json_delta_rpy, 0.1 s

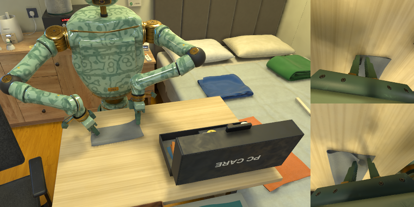R 407 -114 18, -17 31 -94, -88 -48 0, 30. L 384 100 23, 17 -9 -98, 98 5 17, 16. Base. Camera 1301 -11 811, -79 17 -59, 21 98 0

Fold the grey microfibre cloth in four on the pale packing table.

{"right": {"position": {"x": -0.5, "y": -0.9, "z": -0.1}}}
